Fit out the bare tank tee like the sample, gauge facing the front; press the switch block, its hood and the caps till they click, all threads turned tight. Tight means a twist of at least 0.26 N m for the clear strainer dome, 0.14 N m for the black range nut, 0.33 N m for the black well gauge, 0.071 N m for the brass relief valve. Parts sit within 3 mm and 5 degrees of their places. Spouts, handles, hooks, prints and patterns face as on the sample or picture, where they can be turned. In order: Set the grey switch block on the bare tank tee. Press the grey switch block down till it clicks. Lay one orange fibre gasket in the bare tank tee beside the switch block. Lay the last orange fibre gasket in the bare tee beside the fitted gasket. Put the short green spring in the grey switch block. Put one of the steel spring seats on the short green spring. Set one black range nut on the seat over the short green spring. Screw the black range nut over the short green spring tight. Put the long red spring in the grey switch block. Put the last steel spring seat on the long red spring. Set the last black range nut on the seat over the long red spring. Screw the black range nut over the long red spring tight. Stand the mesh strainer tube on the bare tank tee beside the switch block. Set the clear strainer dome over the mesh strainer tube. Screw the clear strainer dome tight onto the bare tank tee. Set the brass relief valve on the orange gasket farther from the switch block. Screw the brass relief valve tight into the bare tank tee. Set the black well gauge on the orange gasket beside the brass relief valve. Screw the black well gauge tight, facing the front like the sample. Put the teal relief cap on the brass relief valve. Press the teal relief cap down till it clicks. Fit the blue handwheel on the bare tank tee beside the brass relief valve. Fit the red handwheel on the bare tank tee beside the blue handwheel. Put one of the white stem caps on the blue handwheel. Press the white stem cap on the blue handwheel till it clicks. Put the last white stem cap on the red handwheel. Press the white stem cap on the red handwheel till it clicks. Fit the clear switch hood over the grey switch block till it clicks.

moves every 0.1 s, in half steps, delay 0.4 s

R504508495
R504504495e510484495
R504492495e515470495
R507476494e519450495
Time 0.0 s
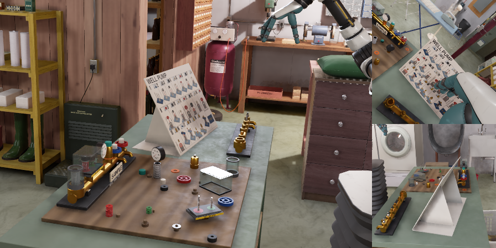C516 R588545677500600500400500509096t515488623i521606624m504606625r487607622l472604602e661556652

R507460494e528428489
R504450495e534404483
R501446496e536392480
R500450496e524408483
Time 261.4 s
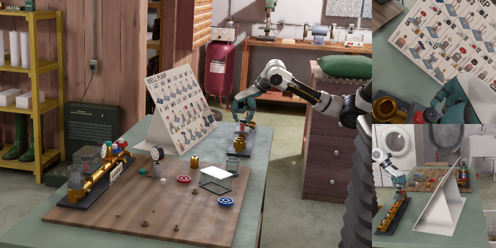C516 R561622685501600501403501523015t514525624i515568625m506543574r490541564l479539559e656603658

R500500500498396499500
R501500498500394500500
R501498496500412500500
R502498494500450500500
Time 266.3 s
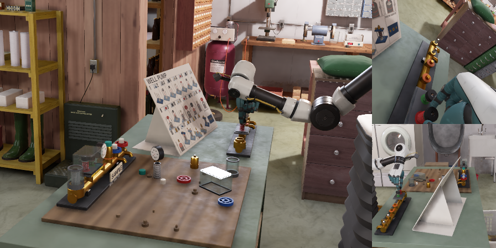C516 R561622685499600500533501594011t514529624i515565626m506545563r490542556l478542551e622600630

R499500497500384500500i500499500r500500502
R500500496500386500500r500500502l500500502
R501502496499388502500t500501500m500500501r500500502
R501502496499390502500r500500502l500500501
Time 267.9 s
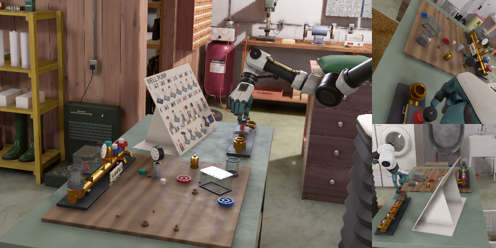C516 R561622685500600500449500414015t515526624i515568625m507543574r490540565l478539559e636587665

Rt500501500i500499500
Rt500504500i500496500
R501500498
R503500499i500496500
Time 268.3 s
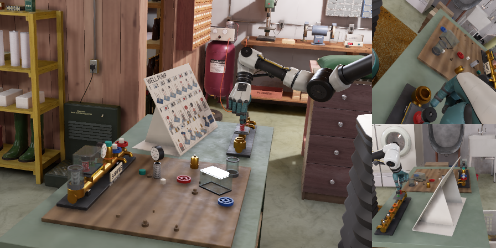C516 R561622685500600500472500404015t515526624i515568625m507543574r490540565l478539559e628583662

Rt500503500i500496500
Rt499503500i500496500
R503500497500502500500t500504500i499500500
R503500499500524500500t500509497i501490497
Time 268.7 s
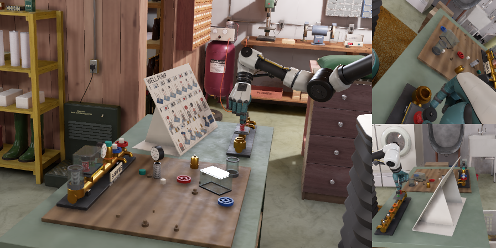C516 R561622685500600500472500404010t516529624i516565625m507543574r490540565l478539559e628583662

R503502499502552501500t503524491i504476490m500500497r500501498l501500498
R503500499502572501500t505536482i507464481r500500497
R503500497500578500500i508464480m500500497r500500497l501500497
R501500496499580502500t505535482i508463480m500500497r500500497
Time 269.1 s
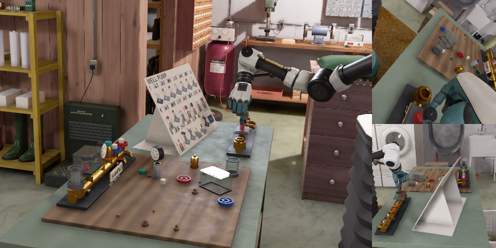C516 R561622685500600500472500404008t515530624i515564626m507543574r490540565l478539559e628583662

R501500496499580502500m500500497r500500497l501500497
R501498496499580502500m500500497r500500497
R501500496500578500500t506535483m500500497r500500497l500500498
R500500496500580500500m500500497r500501497l500500498
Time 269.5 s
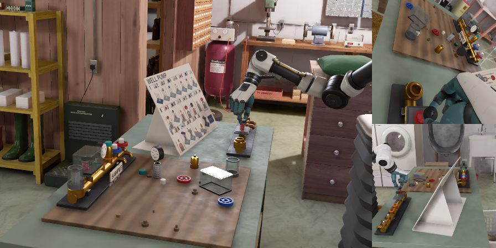C516 R562622685501600501434501425005t515533623i515562625m507543571r490540563l479539557e643590666

R500500496500580500500
R501500498502580501500m500500497l500501498
R501500498502578501500
R501500498502580501500m500501498r499501499
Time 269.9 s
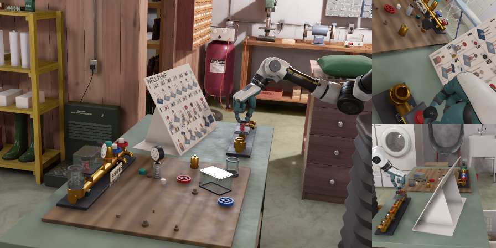C516 R562622685501600500403501477005t514533623i515562625m507544567r490540559l479539554e656595667

R501500498501580498500
R501500498501580498500r500501499l500501499
R501500498501580498500
R501498498501580498500
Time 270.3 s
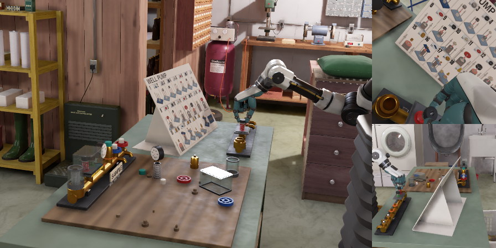C516 R562622685500600499405500531005t514533623i515562625m507544564r490541557l479540552e658602659

R501498498501580498500r500502499l500501500
R501500498501564498500
R501498498503544499500
R501498498503530499500
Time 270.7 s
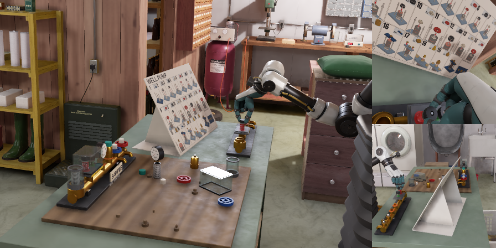C516 R562622685499600499435500576005t515533623i515562625m507544563r490542556l478541551e649609644

R501498498501528498500
R501498498500526500500
R503498499500526500500t508536482
R503498499500526500500
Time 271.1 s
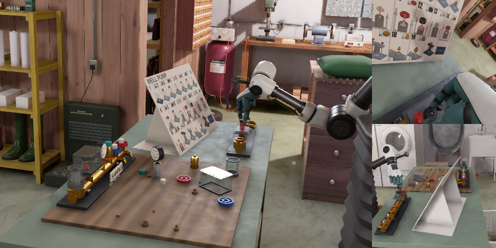C516 R562622685500600500470500595005t514533623i515562625m507544563r490543556l478542551e638609635

R503498499500526500500
R501500498500526500500
R501500496500526500500
R501500498500496500500
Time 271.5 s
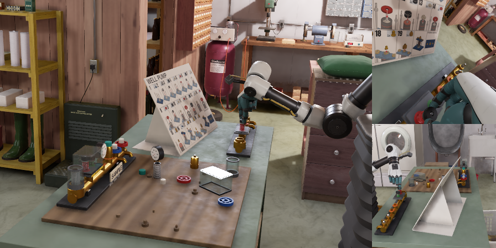C516 R561622685500600500486500599005t513533624i516562625m507544563r490544556l478542551e634607632

R503500499
hold
hold
Rt507536482i508465481
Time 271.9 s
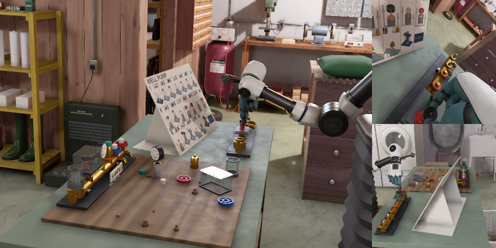C516 R561622685500600499505501600005t514533624i516562625m507544563r490544556l478542551e630606631

R501500498500502500500
R501500498500512500500
R501500498500524500500
R501500498500532500500
R501500498502534501500
R501500496502534501500
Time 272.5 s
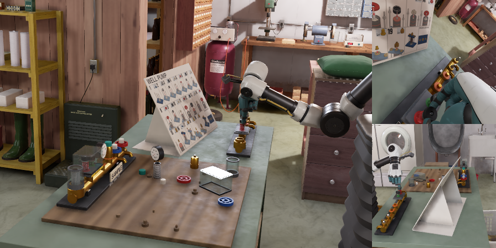C516 R562622685500600499498501600005t515532624i515561625m507544563r490544556l478542551e631606631

R503500497500534500500
R503500499498534499500
R503500499500532500500
R503500497500522500500
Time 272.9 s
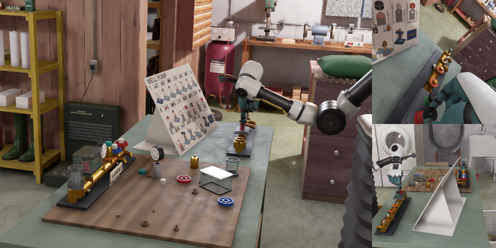C516 R561622685500600500517500599005t514532624i515561625m507544563r490544556l478542551e627604630

R503500497500510500500
hold
hold
R501498498t506521492i504479492
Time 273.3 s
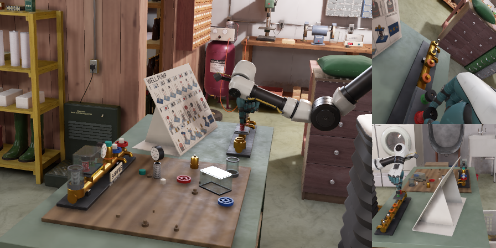C516 R561622685499600500539501592005t513532624i515562625m507544563r490544556l478542551e622600630

R501498498501498498500t500502500i500498500
R501498498503482499500t500498500i500502500
R501498498502460501500t500496500i499504500
R501500498500428500500t500494500i499505500m500500502r500499502l500499501
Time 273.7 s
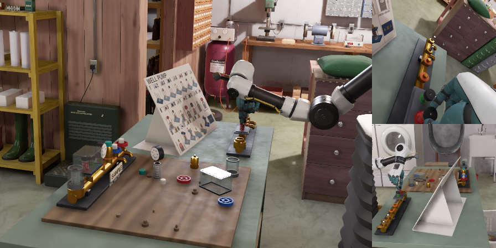C516 R561622685499600500543501590005t514533624i515562625m507544563r490544556l478542551e621600630

R503500499500400500500t501494500i500505500m500499506r500498504l501498503
R503502497500386500500t501497500i500502500r500496505l501498506
R503500497500384500500m499500506r500498506l500500504
R501500498500382500500m499500506l500499503
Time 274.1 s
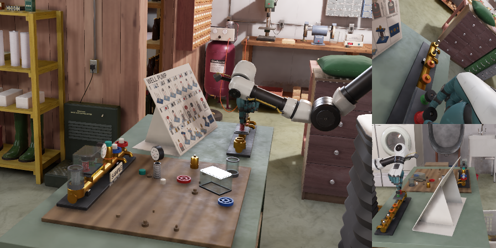C516 R561622685500600500531500595010t514529624i516564625m507545563r490544556l478542551e624602630

R499500497499390502500r500501503l500500502
R500500496499426502500m500500502r500500502
R500500494499470502500m500500501r500500502l500500502
Rr500500502
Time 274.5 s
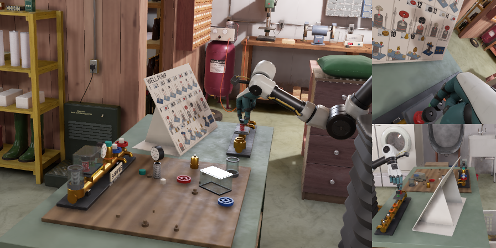C516 R562622685500600500468500595016t515525624i515569625m507543568r490540560l479540555e640609636

Rm500500501
Rl501500501
hold
R502502501
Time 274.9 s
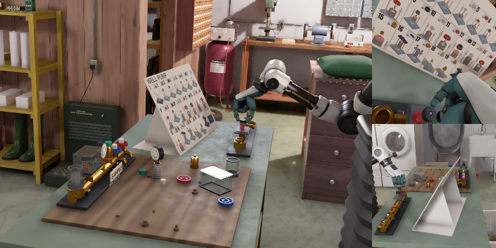C516 R562622685500600500418500558016t515525624i516568625m506543573r490540565l478540558e652608648

R501502503
R501502503
hold
hold
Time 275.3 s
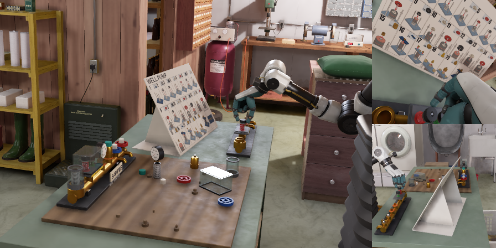C516 R561622685500600500418500558016t515525624i516568625m506543574r490540566l479539560e652608648

hold
Rt500504500i499496500
R500500496
Ri500495500
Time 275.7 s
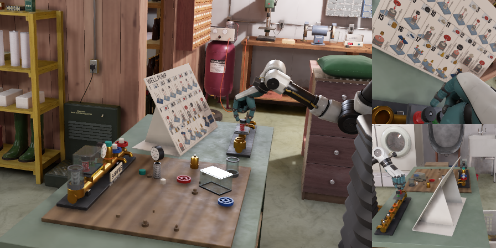C516 R562622685500600500419500558016t515525624i516568625m506543574r490540566l479539560e652607649

Rt500503500i500495500
R499502497500502500500t500503500i500495500
Rt500499501i500499500
R501502496t502513496i503485495m500500499r500500499l500500499
Rt503528489i505472487m500500497r500500497l500500497
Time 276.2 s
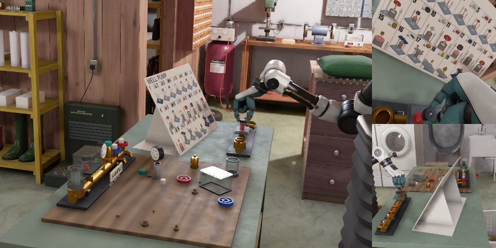C516 R562622685500600500419500558011t515528624i515565625m506543574r490540566l479539560e652607649

Rt505538482i507463480
Rm500500497r500500497l501500497
Rt506534485i505466482m500500497r500500497l501500498
Rt507526490i504473488m500500497l501501498
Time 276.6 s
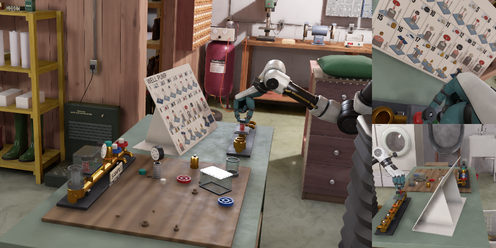C516 R561622685500600500419500559008t515530624i516562626m506543574r490540566l479539559e651608648

Rt506518494i502480493m500500497r499500497l500500498
R503500499500502500500t507523492i504477491m500500497l500500498
Rt506527489i505473488m500500497r500500497l500500498
Rt506530487i506469485m500500497r500501497l500501498
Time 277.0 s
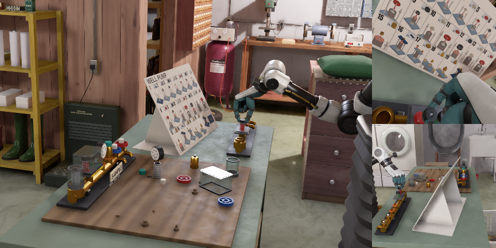C516 R561622685500600500419500559006t512531624i516561625m506543569r491540562l479540556e652608648

R500500496500508500500t506535484i507464481m500500497l500501498
R500500496500522500500t506536482i507462479m500501498
R498500495500534500500t507537482i508462479r500501499l500501499
R498500495500540500500m500501499
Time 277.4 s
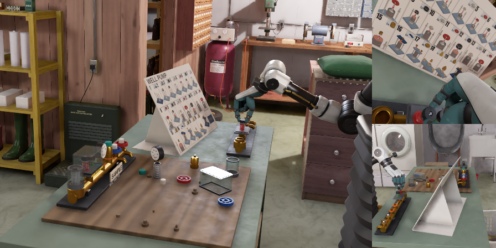C516 R562622685500600500419500559006t515531624i516562625m506544566r490540559l479540553e652608648

R498500495500542500500r500501499
R500500496500542500500
R500500496500540500500
R500500496500540500500t514536482r499501500
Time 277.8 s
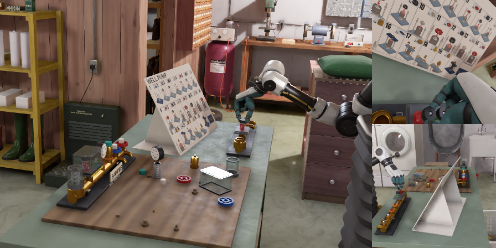C516 R562622685500600500430500571005t512532623i516561625m506544563r490541557l478541551e649609645

R500500496500542500500
R500500494500542500500
R500500494500534500500t517536482i507465480
Rt518536481
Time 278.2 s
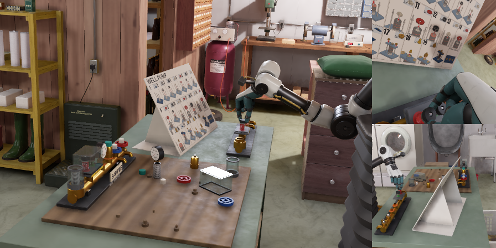C516 R562622685500600500452500588004t508533623i516560625m506545563r490542556l478542551e643609638

hold
Rt520536481
hold
R501500496500500500500
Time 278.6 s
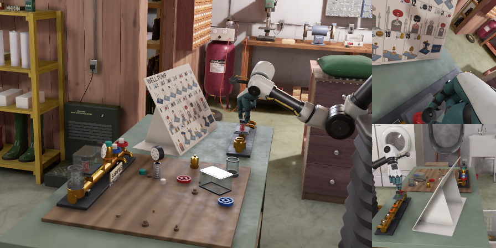C516 R562622685500600500475500597003t506534622i517559625m506545563r490543556l478542551e637608634

Rt521536481
hold
hold
R498500495t516532485i505469484
R496498494t508514496i501486495
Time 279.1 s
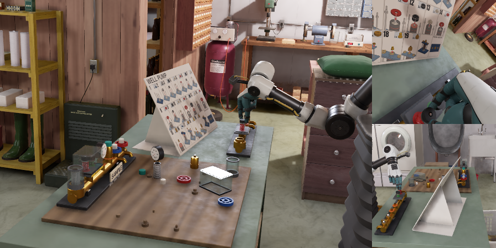C516 R562622685500600500475500597003t507534622i517560625m506545563r490543556l478542551e636608633

R494488493t500499500i500501500
R490474494t500497500i500503500
R479458494500498500500t501496500i501503500
R463454496500494500500t504493501i500506500m500499504r500499502l501498502
R443470497500490500500t505494501i499505500m500499506r500498506l501497503
